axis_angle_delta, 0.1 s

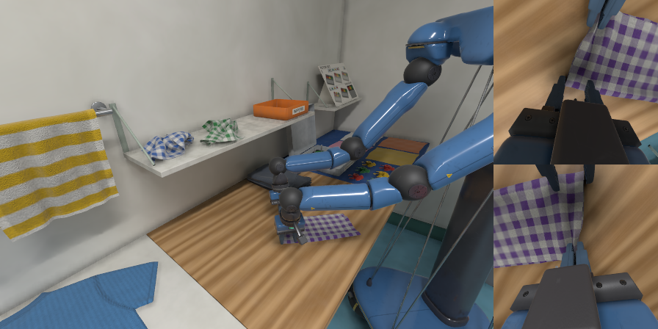R 623 -115 797, -5 29 -96, 100 1 -5, 8. L 636 3 799, -3 -30 -95, -100 -1 4, 40. Base. Camera 801 663 1408, -4 -91 -41, -99 8 -6

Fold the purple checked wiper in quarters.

right position: -0.1 0.0 -0.4; rotation: -0.17 0.97 0.17 0.2; gripper: 0.7
left position: 0.1 -0.1 -0.1; rotation: 0.50 -0.87 0.01 0.3
base: 0.0 0.0 0.0
